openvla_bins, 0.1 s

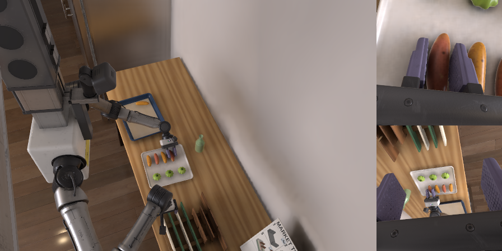R -106 356 1353, -1 54 84, -96 23 -16, 94. L -96 176 1972, 26 97 3, -93 26 -25, 28. Base. Camera 2579, 5 -60 -80

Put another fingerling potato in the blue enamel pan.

128 128 128 128 128 128 255 128 128 128 128 128 128 70 128 128 128
